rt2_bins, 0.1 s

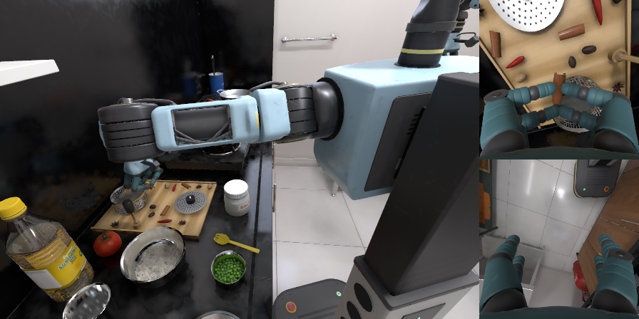R 331 -402 337, 0 0 -100, 0 100 0, 112, tips 19 -66 131, 19 66 131, -19 66 131, -19 -66 131. L 340 609 69, 0 0 -100, -77 64 0, 5, tips 19 10 108, 19 -11 108, -19 -5 108, -19 6 108. Base. Camera -300 404 535, 83 -16 -54, -22 -97 -5

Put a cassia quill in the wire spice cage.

0 128 128 128 128 128 128 0 128 128 128 128 128 128 128 128 128 128 128 128 131 140 127 128 129 126 255 128 128 128 128 128 128 128 128 128 128 128 128 128 128 128
